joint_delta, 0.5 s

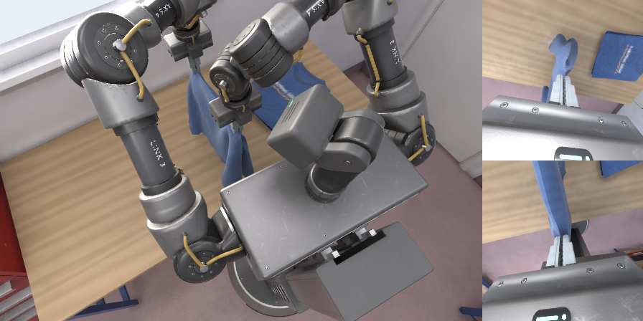R joints 136 -5 -84 111 -70 42 33, 301 56 419, 0 0 -100, 6 -100 0, 4. L joints 136 2 -121 83 -69 49 -9, 533 73 416, 0 1 -100, 7 -100 -1, 3. Torso joints 765. Base. Camera -32 204 1021, 37 -17 -91, -46 -89 -2

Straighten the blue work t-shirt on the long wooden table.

R500500500500500501500496 L500500500501500500500503 B500500513
